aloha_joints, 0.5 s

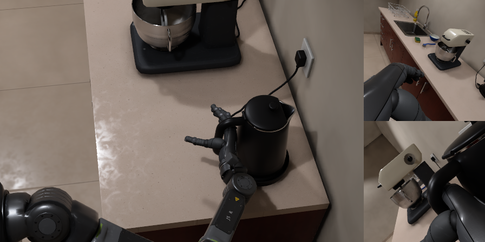R joints -40 53 40 79 -13 39 152, 357 -610 149, 74 67 -12, 68 -72 15, 96, tips 15 -12 123, 21 106 124, 4 106 126, -12 107 122, -28 102 103. L joints 65 33 -29 121 80 -81 78, 387 24 385, -21 -77 -60, -97 24 2, 96, tips 15 12 123, 21 -106 124, 4 -106 125, -13 -107 122, -28 -104 102. Torso joints 389. Camera -610 -364 1445, 60 -12 -79, -15 -99 3
[1.138, 0.583, -0.499, 2.116, 1.393, -1.416, 1.355, 1.00, 0.015, 0.012, 0.123, 0.021, -0.106, 0.124, 0.004, -0.106, 0.125, -0.013, -0.107, 0.122, -0.028, -0.104, 0.102, -0.695, 0.928, 0.692, 1.384, -0.224, 0.682, 2.648, 1.00, 0.015, -0.012, 0.123, 0.021, 0.106, 0.124, 0.004, 0.106, 0.126, -0.012, 0.107, 0.122, -0.028, 0.102, 0.103, 0.389]

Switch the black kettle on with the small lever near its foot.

[1.139, 0.582, -0.500, 2.116, 1.393, -1.416, 1.356, 1.00, 0.015, 0.012, 0.123, 0.021, -0.106, 0.124, 0.004, -0.106, 0.125, -0.013, -0.107, 0.122, -0.028, -0.104, 0.102, -0.759, 0.806, 0.763, 1.558, -0.206, 0.449, 2.662, 1.00, 0.015, -0.013, 0.123, 0.021, 0.105, 0.125, 0.004, 0.105, 0.126, -0.012, 0.106, 0.121, -0.028, 0.104, 0.102, 0.389]
